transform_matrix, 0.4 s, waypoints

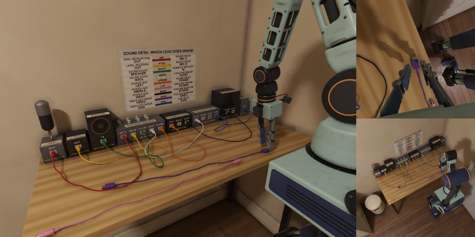R 328 -132 53, -3 -17 -99, -99 13 0, 30. Base. Camera -136 512 437, 83 -43 -36, -46 -89 -2
matrix: -0.129 -0.991 -0.025 0.328 -0.977 0.132 -0.168 -0.132 0.170 0.003 -0.985 0.053; gripper: 0.030
base: 0.000 0.000 0.000

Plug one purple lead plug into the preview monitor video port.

matrix: -0.129 -0.991 -0.022 0.328 -0.977 0.130 -0.169 -0.130 0.170 0.000 -0.985 0.018
